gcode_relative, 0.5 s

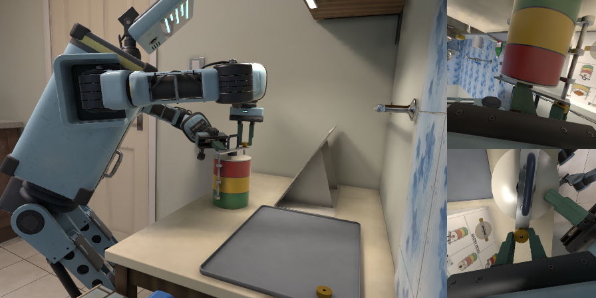R 505 -74 205, -1 0 -100, -88 48 0, 25. L 422 -86 177, 22 -95 -23, 97 23 0, 0. Base. Camera 192 -1082 346, 23 96 -16, 97 -22 4

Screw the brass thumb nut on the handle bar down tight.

T1 G91 G1 X-0.1 Y-0.2 Z-0.2 A-0.3 B-0.8 C-58.2 S16.4
